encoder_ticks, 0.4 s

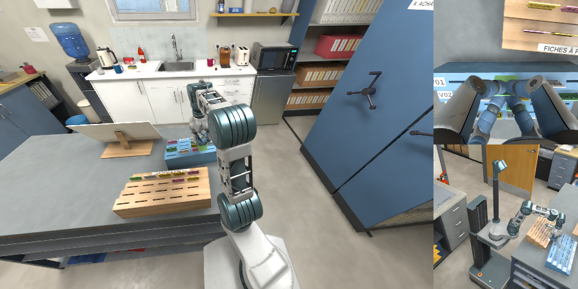R joints -25 8 13 91 0 76 -35, 573 180 188, -1 0 -100, 61 79 -1, 3, tips 0 -10 157, 11 0 157, 0 11 157, -11 0 157. Torso joints 588. Base. Camera 22 155 704, 71 -6 -70, -9 -100 0
1768,2134,2197,3088,2046,2912,1647,3,0,-10,157,11,0,157,0,11,157,-11,0,157,588,0,0,2048

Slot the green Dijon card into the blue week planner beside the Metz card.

1816,2138,2237,3054,2054,2901,1582,0,0,0,151,-4,0,148,0,-2,149,3,0,148,588,0,0,2048
